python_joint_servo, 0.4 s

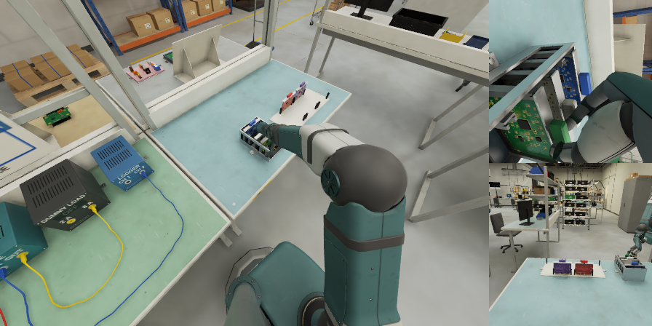R joints -60 38 95 -5 -53, 417 583 113, 61 10 -78, -17 99 0, 9, tips 15 30 125, 15 64 125, 6 43 71. Torso joints 635. Base. Head 52 58. Camera -17 228 716, 33 42 -85, 79 -62 0
arm.servo_j([-1.048, 0.670, 1.666, -0.088, -0.924])
arm.gripper.move(0.009)
arm.move_thumb(0.015, 0.030, 0.125)
arm.move_index(0.015, 0.064, 0.125)
arm.move_middle(0.006, 0.043, 0.071)
torso.move(0.635)
base.move(0.000, 0.000, 0.000)
head.move(0.906, 1.011)

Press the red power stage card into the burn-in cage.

arm.servo_j([-1.045, 0.652, 1.659, -0.062, -0.926])
arm.move_middle(0.006, 0.043, 0.073)
head.move(0.903, 1.011)
